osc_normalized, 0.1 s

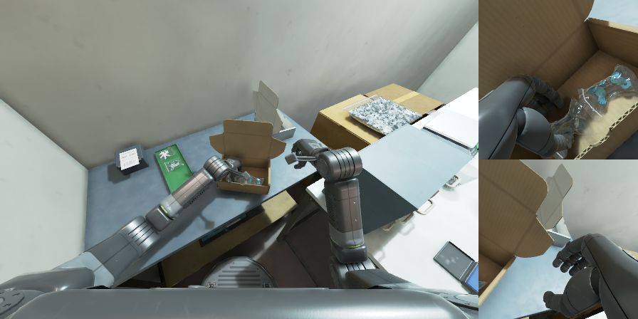R 450 -211 209, 25 6 -97, 97 -6 25, 38, tips 15 20 124, 21 73 125, 4 74 125, -13 74 122, -27 76 109. L 500 12 33, 4 -7 -100, -93 36 -7, 39, tips 15 -20 124, 21 -74 125, 4 -74 125, -13 -74 121, -28 -77 109. Base. Head 0 50. Camera 68 -1 664, 64 0 -77, 0 -100 0

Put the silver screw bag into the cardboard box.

[0.000, 0.000, 0.000, 0.000, 0.000, 0.000, 0.19, 0.000, 0.000, 0.000, 0.000, 0.000, 0.000, 0.000, 0.000, 0.000, 0.000, 0.000, 0.000, 0.000, 0.000, 0.000, 0.006, 0.006, 0.131, 0.000, 0.000, 0.000, 0.08, 0.000, 0.006, 0.000, 0.000, -0.006, 0.000, 0.000, -0.006, 0.000, 0.000, -0.006, 0.000, 0.000, 0.000, 0.000, 0.000, 0.000, 0.000, 0.000, 0.000]
